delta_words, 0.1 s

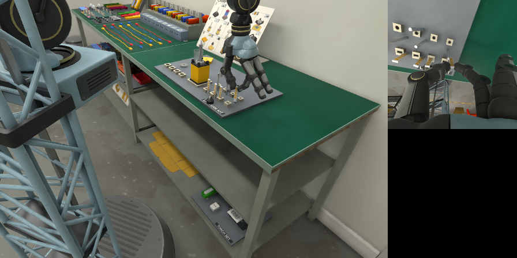R 163 390 791, 6 100 -5, 73 -8 -68, 5, tips 0 -16 175, 30 110 169, 0 12 177, -30 117 163. Camera 1288, 1 60 80, 100 -2 0

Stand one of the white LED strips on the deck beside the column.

R up 9 close 5t500525488i500499500m500463478r500492506
